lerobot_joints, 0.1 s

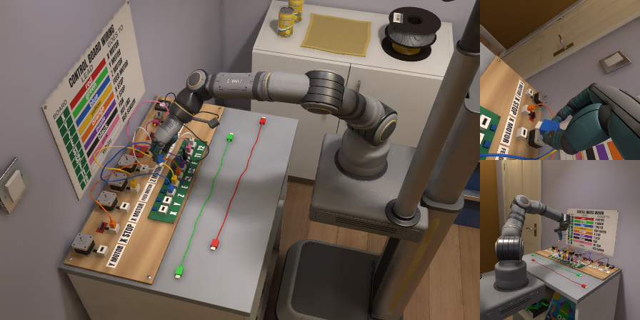R joints -55 43 -61 91 -81 -61 69, 579 213 1040, 31 15 -94, 37 89 26, 5, tips 13 27 104, 14 51 106, 6 37 53. Torso joints 572. Base. Camera 163 991 1960, 17 -65 -74, -97 -25 0
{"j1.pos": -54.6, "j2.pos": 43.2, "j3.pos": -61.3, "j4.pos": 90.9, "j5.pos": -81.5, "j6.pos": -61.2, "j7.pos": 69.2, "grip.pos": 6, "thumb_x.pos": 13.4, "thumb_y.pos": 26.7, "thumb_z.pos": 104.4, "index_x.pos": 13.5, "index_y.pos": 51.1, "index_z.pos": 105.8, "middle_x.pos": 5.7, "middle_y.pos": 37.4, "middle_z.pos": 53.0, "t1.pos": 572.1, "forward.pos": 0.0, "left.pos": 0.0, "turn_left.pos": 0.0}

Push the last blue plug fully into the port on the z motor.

{"j1.pos": -42.9, "j2.pos": 50.4, "j3.pos": -59.2, "j4.pos": 78.5, "j5.pos": -80.4, "j6.pos": -65.5, "j7.pos": 58.6, "grip.pos": 0, "thumb_x.pos": 14.3, "thumb_y.pos": 38.6, "thumb_z.pos": 100.6, "index_x.pos": 14.8, "index_y.pos": 39.6, "index_z.pos": 101.9, "middle_x.pos": 5.7, "middle_y.pos": 37.4, "middle_z.pos": 53.7, "t1.pos": 572.1, "forward.pos": 0.0, "left.pos": -0.2, "turn_left.pos": 0.0}
